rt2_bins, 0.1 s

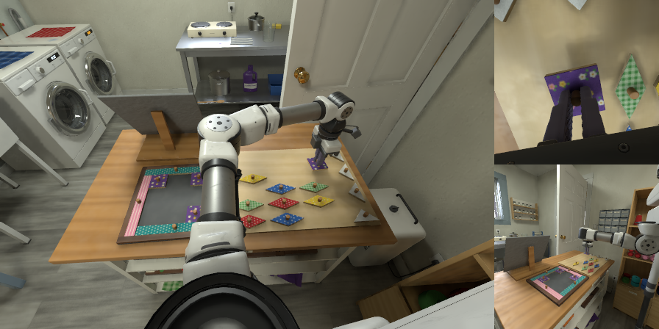R 668 -416 890, 0 0 -100, -99 12 0, 11. Base. Camera 246 -22 1431, 65 -19 -74, -28 -96 0

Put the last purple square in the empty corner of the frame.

0 127 148 128 128 128 127 254 128 128 128
